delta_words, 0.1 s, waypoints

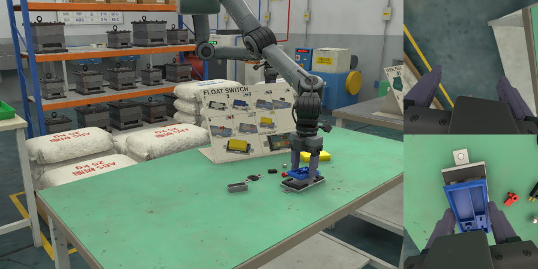R 327 470 1115, 0 100 0, -63 0 78, 58. L 383 374 2067, 5 100 1, 12 0 -99, 94. Base. Camera 522, 0 29 96, 100 1 0

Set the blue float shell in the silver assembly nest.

R right 1 down 8 tipaway 0 close 10 L down 1 B500500500
